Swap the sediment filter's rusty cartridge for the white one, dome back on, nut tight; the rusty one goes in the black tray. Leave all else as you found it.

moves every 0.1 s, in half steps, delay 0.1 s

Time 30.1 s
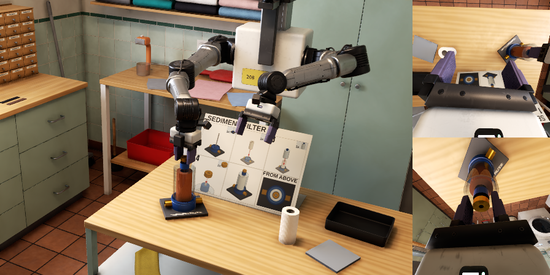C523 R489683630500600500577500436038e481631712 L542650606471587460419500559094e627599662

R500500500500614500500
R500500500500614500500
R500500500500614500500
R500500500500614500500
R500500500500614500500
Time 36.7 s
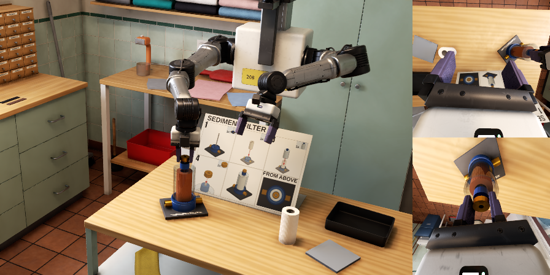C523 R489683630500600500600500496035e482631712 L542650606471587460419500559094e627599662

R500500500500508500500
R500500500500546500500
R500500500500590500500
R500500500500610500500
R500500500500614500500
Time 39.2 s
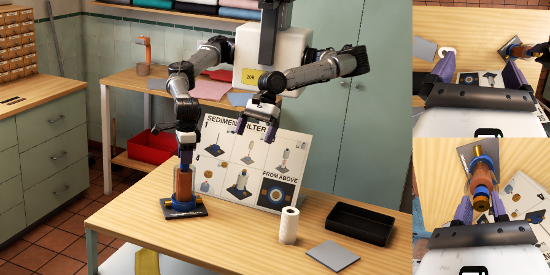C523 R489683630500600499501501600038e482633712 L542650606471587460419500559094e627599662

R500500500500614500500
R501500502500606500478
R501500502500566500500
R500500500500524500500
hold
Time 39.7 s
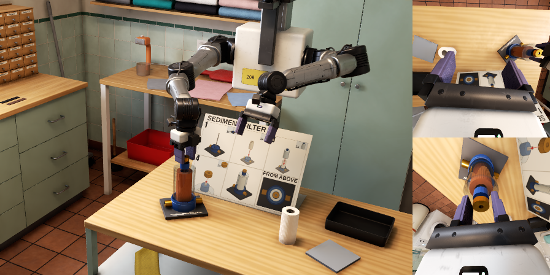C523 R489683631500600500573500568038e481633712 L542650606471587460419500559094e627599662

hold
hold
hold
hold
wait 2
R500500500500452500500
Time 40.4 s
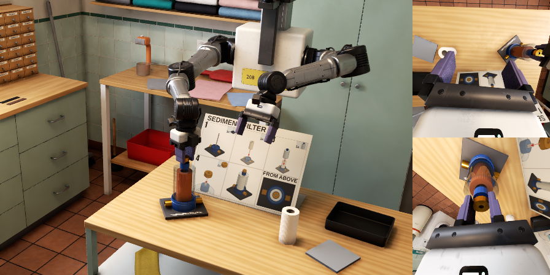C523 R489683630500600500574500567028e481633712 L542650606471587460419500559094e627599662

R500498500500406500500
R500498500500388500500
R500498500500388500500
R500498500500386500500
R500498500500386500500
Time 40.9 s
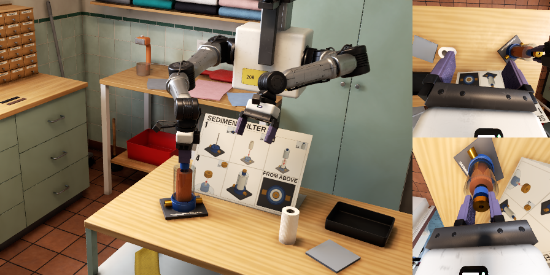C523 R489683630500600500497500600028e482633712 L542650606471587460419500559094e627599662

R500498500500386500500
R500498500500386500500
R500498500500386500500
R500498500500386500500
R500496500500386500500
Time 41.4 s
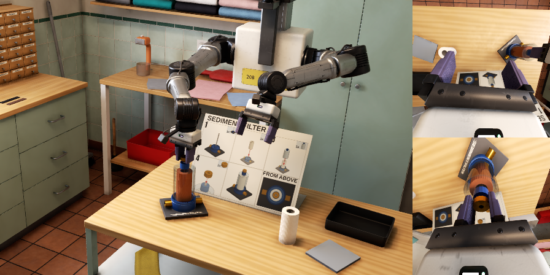C523 R489683630500600500411500546028e482632712 L542650606471587460419500559094e627599662

R500496500500386500500
R500496500500386500500
R500496500500386500500
R500496500500386500500
R500496500500386500500
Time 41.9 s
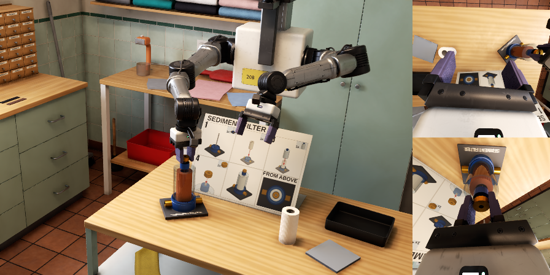C523 R489683630500600500416500445028e482632712 L542650606471587460419500559094e627599662

R500496500500386500500
R500496500500388500500
R500496500500388500500
R500496500500386500500
R500494500500386500500
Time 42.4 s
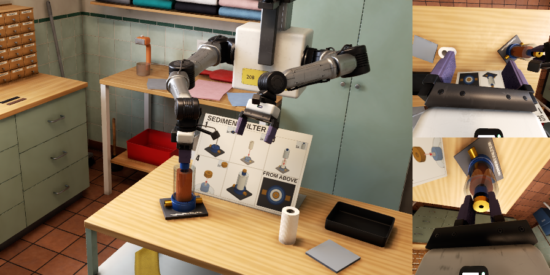C523 R489683630500600500506500400028e481631712 L542650606471587460419500559094e627599662

R500494500500386500500
R500494500500386500500
R500498500502386499500
R500500500502386499500
R500500500500394500500
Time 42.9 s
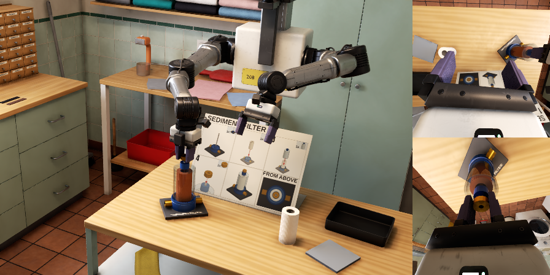C523 R489682630500600500594500466028e482631712 L542650606471587460419500559094e627599662

R498500501500432500500
R498500501500476500500
hold
hold
R500482500
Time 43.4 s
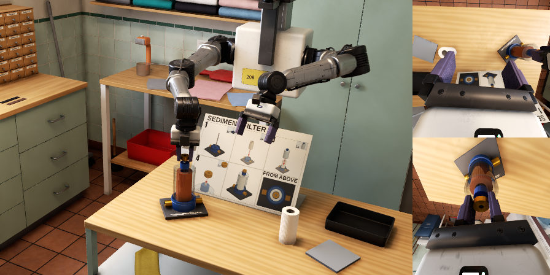C523 R489682631500600500600500495028e481630712 L542650606471587460419500559094e627599662

R500464500 L497502503
R492450500498502501500 L475512513500502500500
R480450503495504503500 L448524529500504500500
R452456507489510505500 L426534541500508500500
R424468510483516507500 L415538548498510501500
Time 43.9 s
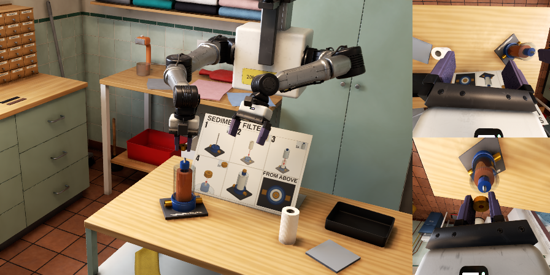C523 R486671631498600497600501493028e478626713 L534654610470587460420500560094e623600661

R406476511477520508500 L412542549498510501500
R400478513475520509500 L410542551500510500500e426518510
R400478513475520509500 L410542551500510500500e425520514
R400478513475520507500 L410542551499510502500e424522516
R400478513475520507500 L412542549499510502500
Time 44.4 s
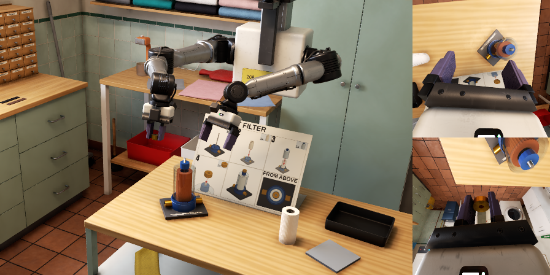C523 R458664634488596475596505473028e457622727 L508666625465586463427500568094e600606664

R404478511474520505500 L415540548500510500500
R423480508478516504500 L432532539500510500500
R446486506484510502500 L452522528
R474494503 L476512513
L493504504500502500500
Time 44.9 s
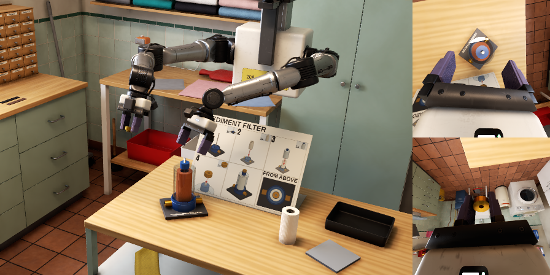C523 R440660636482591462592502460028e449621735 L492674634463586465431500573094e587613668

hold
hold
hold
L495516495
L491534490
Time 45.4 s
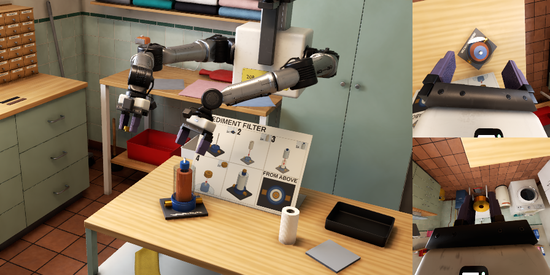C523 R440660636482591462592502461028e449622736 L492674634463586465432500573094e586613669

L486550487
L484554486
L485558483
L486558485
L489548489
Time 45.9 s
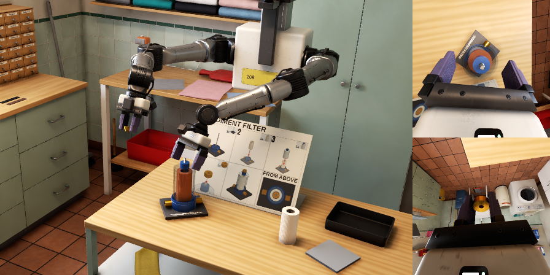C523 R440660636482591462592502461028e449622736 L488688630463586466432500573094e580624671

L492532492
L497514495
L498504499
hold
L500500500498498501466
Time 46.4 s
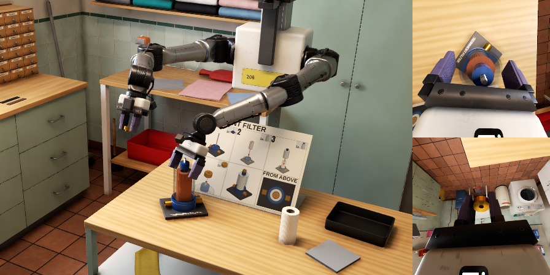C523 R440660636482591462592502461028e449622736 L487694628463586466432500573094e577630674

hold
L501500498500500500500
hold
L500500500
hold
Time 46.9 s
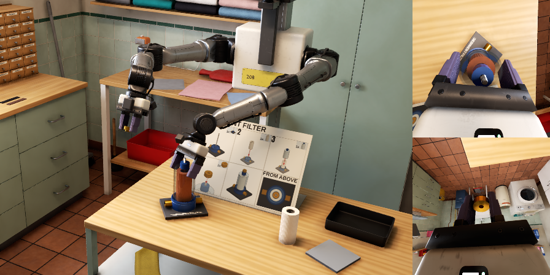C523 R440660636482591462592502461028e449622736 L487694628463586465432500573075e577630674

hold
hold
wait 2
L500480500
L500456500
L499432498
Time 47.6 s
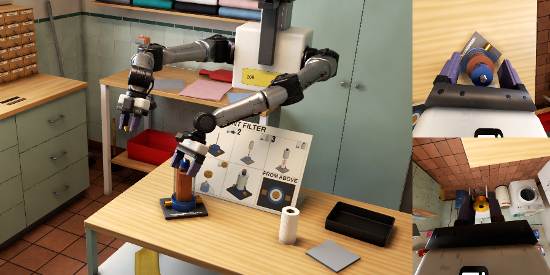C523 R440660636482591462592502461028e449622736 L487691628463586465432500573075e577630673

L499418498
L500404500
L500394500
L500388500
L502390499
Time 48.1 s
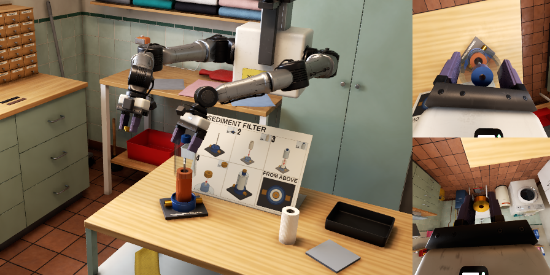C523 R440660636482591462592502461028e449622736 L487664628463586465432500573075e580613672

L512402497
L528420490
L559456480e558460478
L582490474
L588524474500496500500
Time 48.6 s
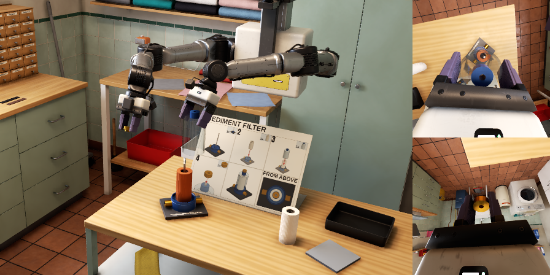C523 R440660636482591462592502461028e449622736 L499648625463586465432500573075e593601668

L579550477500494500500
L563574481502490499500
L552590484502486499500
L546600486500484500500
L544604486500484500500
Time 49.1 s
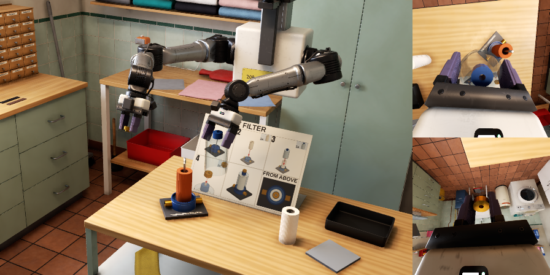C523 R440660636482591462592502461028e449622736 L515668620466586461424500565075e606608662

L544604486500484500500e516540491
L542598487500484500500e511540493
L534580489500486500500e505536495
L525556491500490500500
L513528494
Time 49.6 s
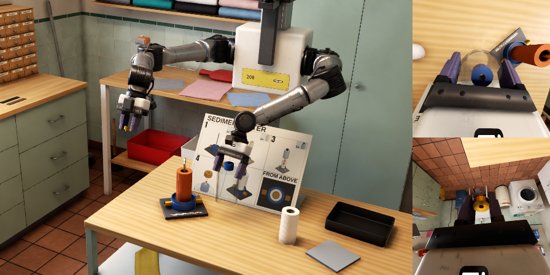C523 R440660636482591462592502461028e449622736 L525690617471586458417500556075e609617660

hold
hold
L500498500
L500502500
L500522500
L500542500
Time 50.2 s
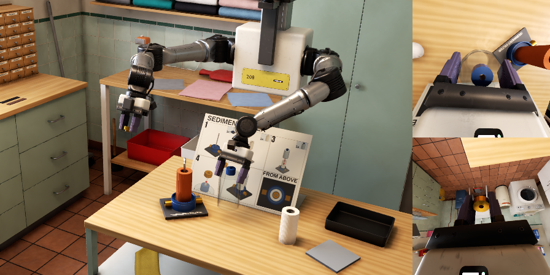C523 R440660636482591462592502461028e449621736 L526693616472586457416500555075e609619660

L501552502
L500548500
L498534501
L498518501500498500519
L500508500
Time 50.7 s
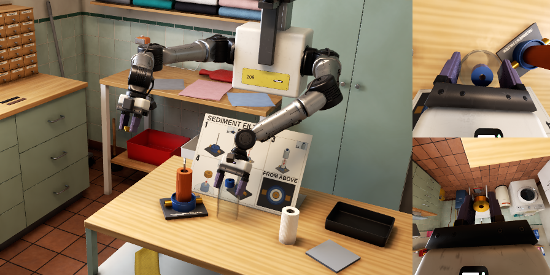C523 R440660636482591462592502461028e449621736 L526704617472586457416500554075e607627661

hold
hold
hold
hold
hold
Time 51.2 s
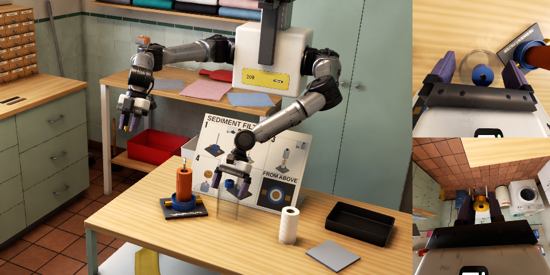C523 R440660636482591462592502461028e449621736 L526705616472586457416500554094e607627661

hold
L503478505
L507456511
L510436514e524450496
L509430518e524444498
L497428521500504500500e515448500
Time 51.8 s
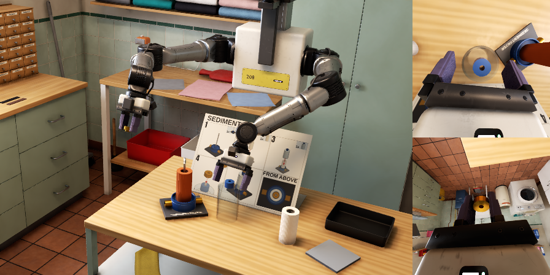C523 R440660636482591462592502461028e449621736 L527695619472586457416500554094e612618660

L480434524500506500500
L451442526498508501500
L427450528497512503500
L415460531497514503500
L413468532497514503500
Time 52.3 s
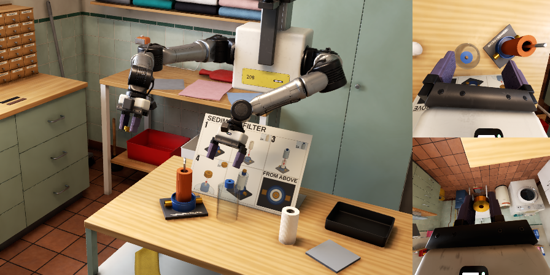C523 R440660636482591462592502461028e449622735 L518680625468585458420500559094e607611661

L411480532497514503500e429502521
L413492532497514503500e430504525
L428498526497512503500e444510521
L451500517497508503500
L475500509
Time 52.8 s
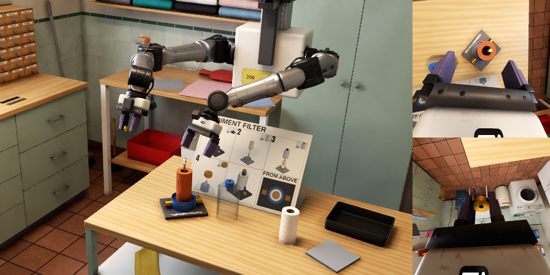C523 R440660636482591462592502461028e449622736 L496675633461583460428500569094e590612667

hold
L500498500500500500500
hold
hold
hold
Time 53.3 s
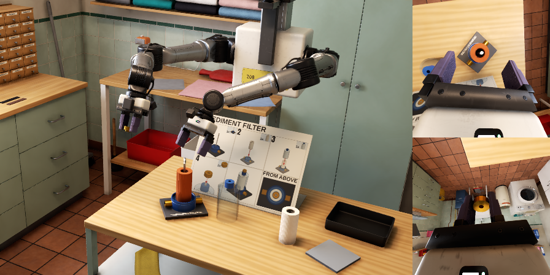C523 R440660636482591462592502461028e449621736 L493675634460582460429500570094e588613668

L497518495500500500484
L491536488
L486550485
L483554484
L481558484
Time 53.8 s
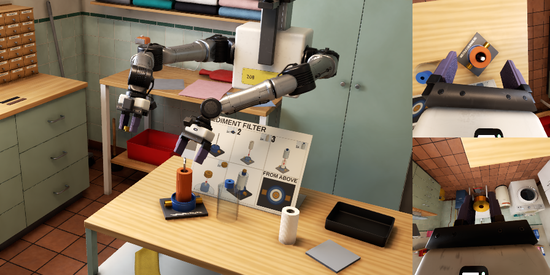C523 R440660636482591462592502461028e449621736 L491683631460582460429500570083e585618669

L483556484
L486544487
L491532490
L494516493
hold
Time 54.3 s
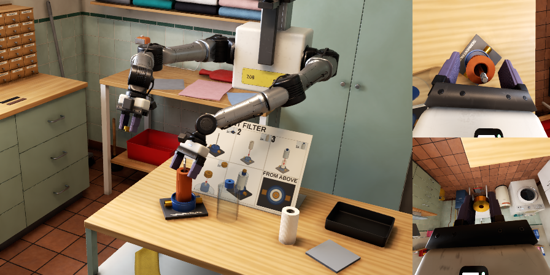C523 R440660636482591462592502461028e449621736 L487695628460582460429500570078e578630673

hold
L500498500500500500460
hold
hold
hold
hold
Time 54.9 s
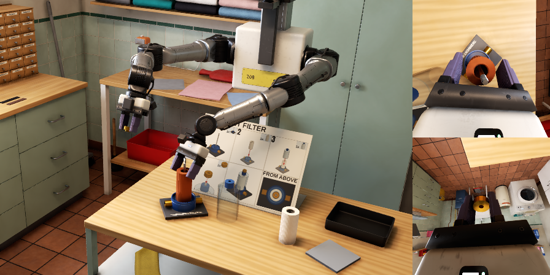C523 R440660636482591462592502461028e449621736 L487695628460582460429500570064e578631673

hold
hold
hold
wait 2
L500478500
L500452500
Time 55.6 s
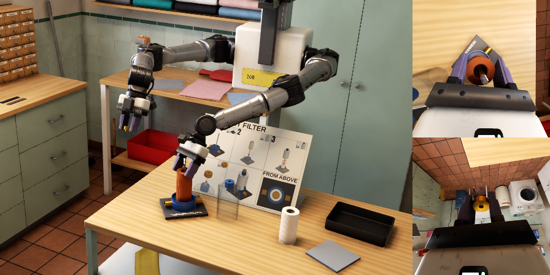C523 R440660636482591462592502461028e449621736 L487695628460582460429500570052e578631673

L499422498
L501406498
L500396500
L500392500
L500390500
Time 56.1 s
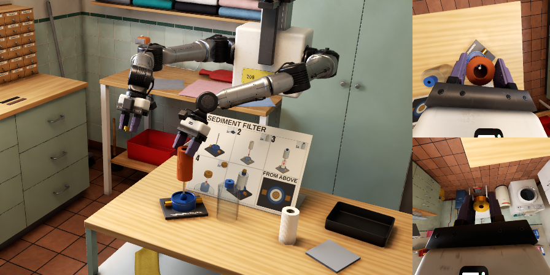C523 R440660636482591462592502461028e449621736 L487672628460582460429500570052e581618671

L502392499
L510404499e513442503
L524420498
L554450492
L582482488
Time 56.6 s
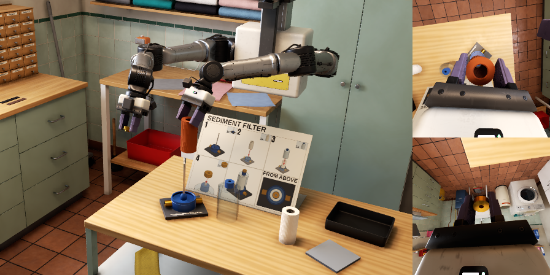C523 R440660636482591462592502461028e449621736 L493646627460582459429500570052e589601669

L602506487500496500500
L607516488500494500500
L606524486502490499500
L608526485502488499500
L608528485500488500500e593490492
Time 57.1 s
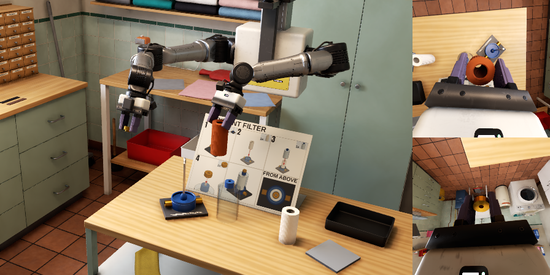C523 R440660636482591462592502461028e449621736 L518649624462582457425500566052e611598663

L608530485500488500500e592494496
L606528486501488498500
L606528486501486498500
L607528488500486500500
L607528488500488500500e588510510
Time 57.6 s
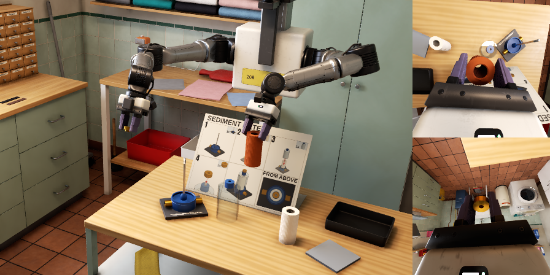C523 R440660636482591462592502461028e449622736 L546656621468582453418500557052e636598662

L606528486500488500500e585510514
L606526486500488500500e586514518
L607526488500488500500e584520521
L606526486500488500500e579520524
L604528486502486499500
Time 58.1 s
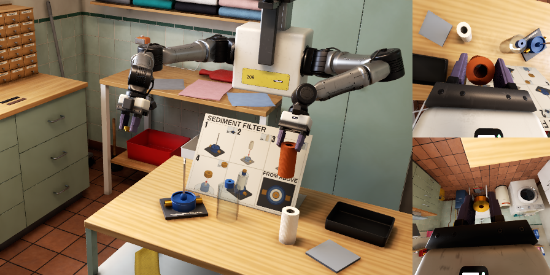C523 R440660636482591462592502461028e449621736 L575663618473582450412500547052e659601667

L606526486502486499500
L607526488500488500500
L607528488500488500500
L607528488499488498500
L606526486499486498500
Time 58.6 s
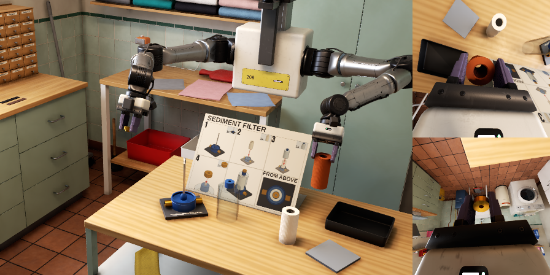C523 R440660636482591462592502461028e449622736 L604671614479582447407500536052e680609676

L606526486500486500500
L604528486500488500500
L600530487500488500500
L590536488500490500500
L562552492500492500500
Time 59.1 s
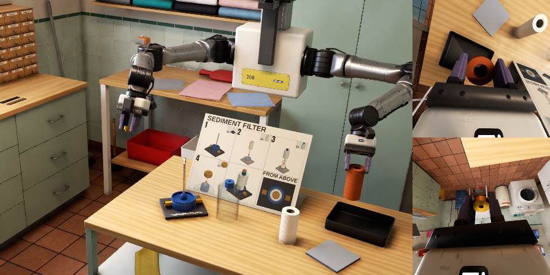C523 R440660636482591462592502461028e449622736 L632679611486582445403500525052e696617688

L534564497
L512560499
L502546499
L500524500
hold
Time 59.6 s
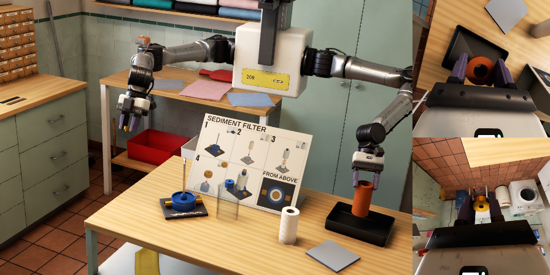C523 R440660636482591462592502461028e449622736 L638693610487582445403500523052e697622689

L500500500
hold
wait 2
L500520500
L500542500
L500550500
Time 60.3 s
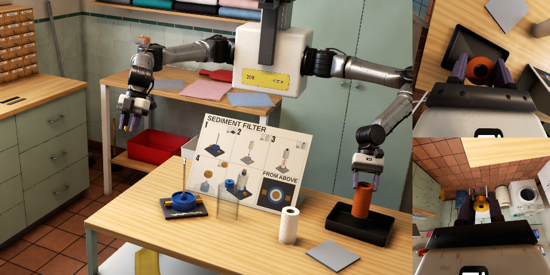C523 R440660636482591462592502461028e449622736 L639695610487582445403500523052e697622689

L500542500
L500528500
L500516500500500500526
L500506500
L500502500
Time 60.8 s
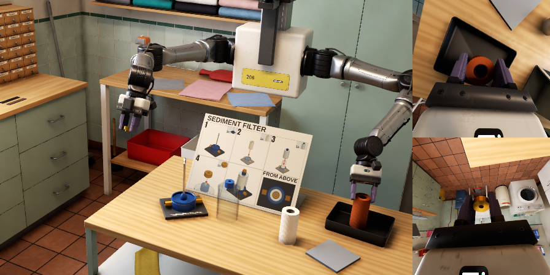C523 R440660636482591462592502461028e449622736 L639704610487582445403500523052e694625686

hold
hold
hold
hold
hold
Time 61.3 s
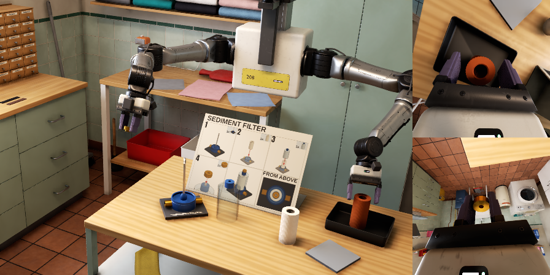C523 R440660636482591462592502461028e449622736 L639705610487582445403500523078e694626686

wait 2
L502478508
L504456515
L508436521
L504430522
L485438512500504500500
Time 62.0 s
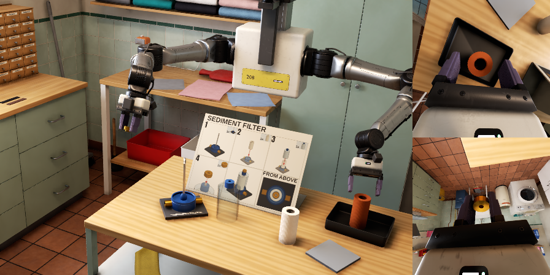C523 R440660636482591462592502461028e449622736 L639696613487582445403500523078e698624690

L462454498500508500500
L433472481500514500500
L413486468500518500516e443480441
L405494461500518500500
L405492461500518500500
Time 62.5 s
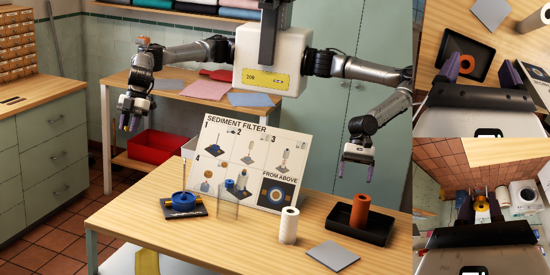C523 R440660636482591462592502461028e449621736 L624685610481582447406500534078e690619682

R500500500 L406496465500518500500
L404496466500520500500
L402500466500520500500e421494451
L402500466498520501500e420496455
L404502468498520501500e417496460
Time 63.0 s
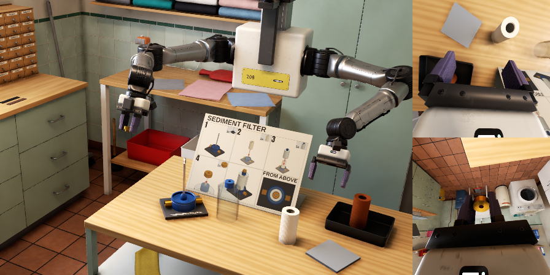C523 R440660636482591462592502461028e449622735 L601685601473583451413500548094e674618671

L409502469500518500500e418502466
L427502474500514500500
L450500484500510500500
L475500492
hold
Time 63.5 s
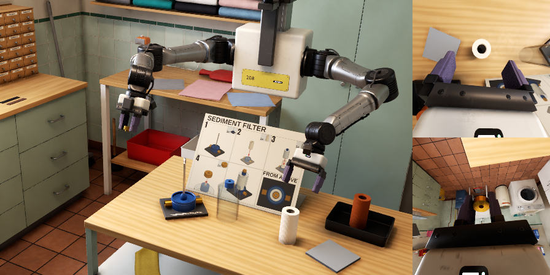C523 R440660636482591462592502461028e449622735 L579685594466583455421500561094e654619662

L500500500
hold
hold
L496516493500502500484
L490534486
L485550481
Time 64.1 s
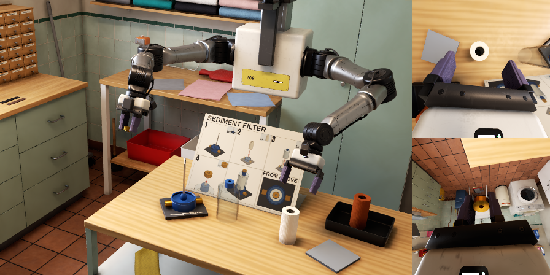C523 R440660636482591462592502461028e449622735 L578688593465583455421500562094e652621662

L484554477
L484558477
L484554477
L487546481
L490532486
